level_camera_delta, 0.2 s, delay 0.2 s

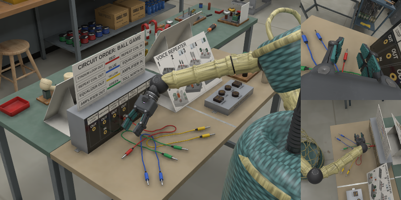R -83 1016 1333, -51 56 -65, -79 -1 61, 50. Camera 1139, 0 55 84, 100 0 0

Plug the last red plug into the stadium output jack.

R497534493500496499500
